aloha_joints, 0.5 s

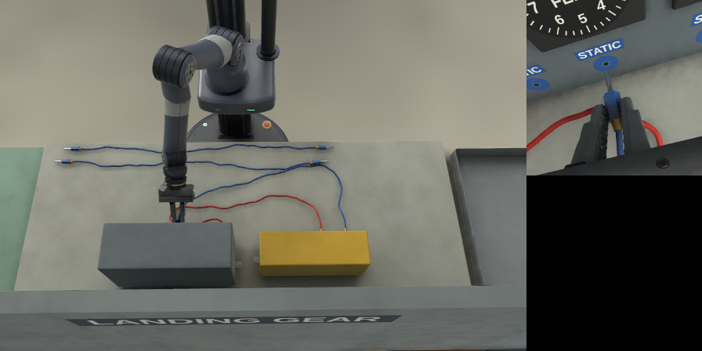R joints 23 57 99 139 26 22, 591 -153 53, 73 1 -69, 1 -100 0, 16. Torso joints 595. Base. Camera 1144 110 1547, -43 1 -90, 1 100 1
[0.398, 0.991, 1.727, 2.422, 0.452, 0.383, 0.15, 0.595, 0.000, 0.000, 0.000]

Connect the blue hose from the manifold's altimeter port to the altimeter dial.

[0.392, 1.013, 1.694, 2.417, 0.442, 0.395, 0.00, 0.595, 0.000, 0.000, 0.000]
